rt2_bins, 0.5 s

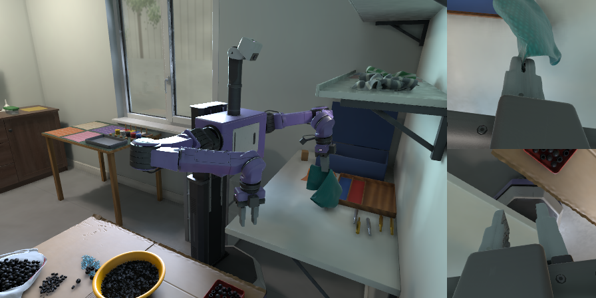R 380 -306 111, 0 0 -100, -54 -84 0, 33. L 449 164 182, 14 14 -98, 10 -99 -12, 2. Base. Camera 842 -967 651, -62 71 -33, 75 67 2

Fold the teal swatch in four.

0 128 128 128 128 128 128 166 126 127 127 126 129 128 255 128 128 128
